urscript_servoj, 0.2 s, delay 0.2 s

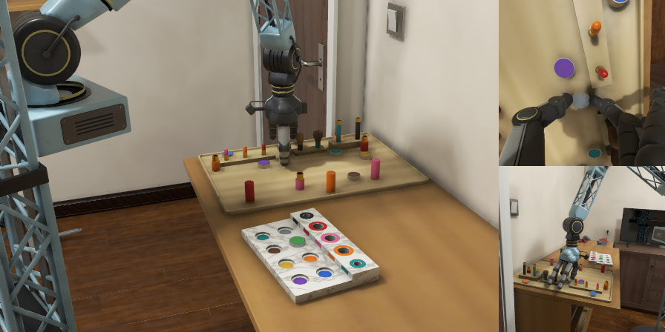R joints 17 50 15 111 -31 22 -28, 665 -52 30, 1 1 -100, 65 76 1, 28, tips 0 -29 176, 30 119 162, 0 23 178, -30 120 161. Torso joints 610. Camera -374 -1220 690, 56 72 -41, 78 -63 -4
servoj([0.3045, 0.8772, 0.2662, 1.9352, -0.5395, 0.3883, -0.4904])
rq_move(207)
set_thumb([0.000, -0.029, 0.176])
set_index([0.030, 0.119, 0.162])
set_middle([0.000, 0.023, 0.178])
set_ring([-0.030, 0.120, 0.161])
set_torso([0.610])

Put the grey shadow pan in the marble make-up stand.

servoj([0.3274, 0.8383, 0.2929, 1.9482, -0.5248, 0.4138, -0.5058])
rq_move(234)
set_thumb([0.000, -0.018, 0.173])
set_index([0.030, 0.107, 0.170])
set_middle([0.000, 0.010, 0.173])
set_ring([-0.030, 0.108, 0.170])
